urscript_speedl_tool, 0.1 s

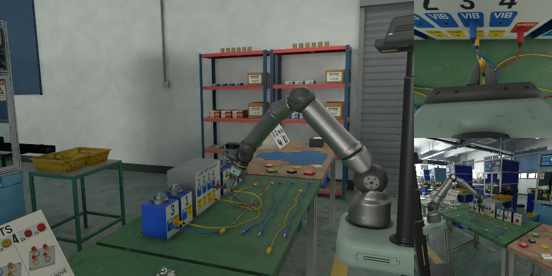R 89 495 1674, -40 91 14, 33 0 95, 12. Base. Camera 587, 0 15 99, 100 3 0

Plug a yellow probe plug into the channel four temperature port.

speedl(in_tool([0.026, 0.080, 0.135, -0.11, -0.02, 0.13]), a=5)
rq_move(255)
set_base([0.000, 0.000, 0.00])
